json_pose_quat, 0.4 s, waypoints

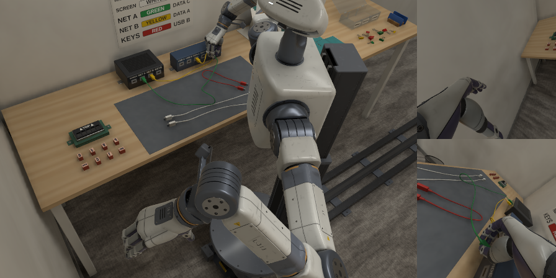R 192 -677 49, 4 5 -100, 72 69 6, 8, tips 18 38 124, 25 61 126, 7 59 125, -11 43 56, -22 42 51. L 396 484 428, 0 0 -100, -100 0 0, 96, tips 15 12 123, 21 -106 124, 4 -106 125, -13 -107 122, -28 -104 102. Base. Camera 344 806 1097, -7 -66 -75, -100 5 4
{"right": {"position": [0.192, -0.677, 0.049], "rotation": [0.010, 0.395, 0.918, 0.030], "gripper": 0.008, "thumb": [0.018, 0.038, 0.124], "index": [0.025, 0.061, 0.126], "middle": [0.007, 0.059, 0.125], "ring": [-0.011, 0.043, 0.056], "little": [-0.022, 0.042, 0.051]}, "left": {"position": [0.396, 0.484, 0.428], "rotation": [0.000, 0.707, -0.707, 0.000], "gripper": 0.096, "thumb": [0.015, 0.012, 0.123], "index": [0.021, -0.106, 0.124], "middle": [0.004, -0.106, 0.125], "ring": [-0.013, -0.107, 0.122], "little": [-0.028, -0.104, 0.102]}, "base": [0.000, 0.000, 0.000]}

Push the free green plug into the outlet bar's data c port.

{"right": {"position": [0.194, -0.684, 0.049], "rotation": [0.012, 0.396, 0.918, 0.028], "gripper": 0.000, "thumb": [0.018, 0.063, 0.113], "index": [0.021, 0.045, 0.120], "middle": [0.006, 0.046, 0.119], "ring": [-0.010, 0.043, 0.056], "little": [-0.022, 0.041, 0.051]}, "left": {"position": [0.397, 0.483, 0.428]}}
